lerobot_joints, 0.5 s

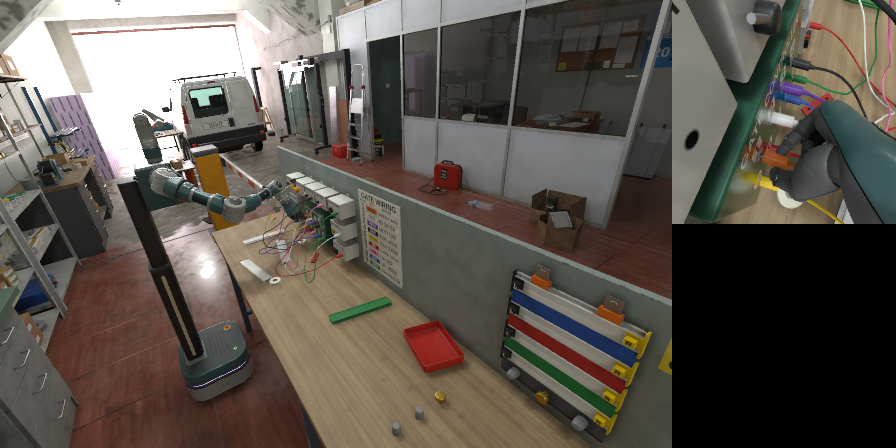R joints 58 40 -66 84 31 -87 146, 668 -252 1029, 51 20 -84, -4 -97 -25, 5, tips 13 33 124, 15 62 126, 7 45 63, -10 43 56, -22 42 51. Torso joints 866. Base. Camera 78 -1814 1763, 41 80 -44, 86 -49 -11
{"j1.pos": 57.7, "j2.pos": 40.0, "j3.pos": -66.2, "j4.pos": 83.6, "j5.pos": 30.7, "j6.pos": -87.1, "j7.pos": 146.2, "grip.pos": 5, "thumb_x.pos": 13.1, "thumb_y.pos": 33.4, "thumb_z.pos": 124.3, "index_x.pos": 15.4, "index_y.pos": 61.7, "index_z.pos": 125.7, "middle_x.pos": 6.9, "middle_y.pos": 44.6, "middle_z.pos": 63.0, "ring_x.pos": -10.1, "ring_y.pos": 42.8, "ring_z.pos": 56.0, "little_x.pos": -22.0, "little_y.pos": 41.9, "little_z.pos": 50.9, "t1.pos": 865.7, "forward.pos": 0.0, "left.pos": 0.0, "turn_left.pos": 0.0}

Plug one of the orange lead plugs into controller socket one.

{"j1.pos": 56.0, "j2.pos": 42.0, "j3.pos": -68.5, "j4.pos": 86.6, "j5.pos": 30.1, "j6.pos": -84.4, "j7.pos": 146.7, "grip.pos": 12, "thumb_x.pos": 14.1, "thumb_y.pos": 28.1, "thumb_z.pos": 124.3, "index_x.pos": 15.4, "index_y.pos": 65.8, "index_z.pos": 125.8, "middle_x.pos": 5.9, "middle_y.pos": 43.5, "middle_z.pos": 71.6, "ring_x.pos": -10.1, "ring_y.pos": 41.2, "ring_z.pos": 61.7, "little_x.pos": -21.2, "little_y.pos": 39.9, "little_z.pos": 57.0, "t1.pos": 866.4, "forward.pos": -0.1, "left.pos": 0.0, "turn_left.pos": 0.0}
